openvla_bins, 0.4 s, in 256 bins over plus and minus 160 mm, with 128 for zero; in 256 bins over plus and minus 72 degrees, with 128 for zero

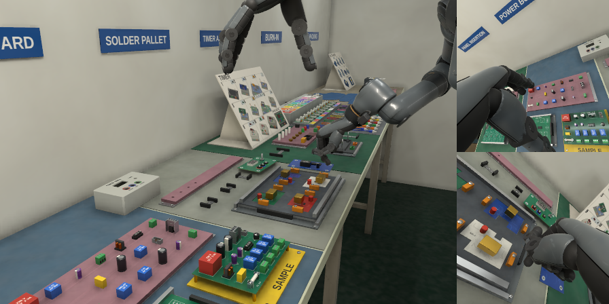R 287 25 1075, 4 94 35, -85 -15 51, 0, tips 43 82 86, 24 48 121, 6 36 73, -12 33 68. L 60 -131 553, 1 96 30, 100 0 -3, 96, tips 17 13 122, 29 -106 123, 6 -107 125, -18 -107 121. Base. Camera 401, -1 -96 -30

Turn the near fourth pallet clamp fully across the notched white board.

128 146 131 128 128 128 0 128 128 128 128 128 128 128 128 128 128 128 128 128 128 128 128 128 128 255 128 128 128 128 128 128 128 128 128 128 128 128 128 128 128
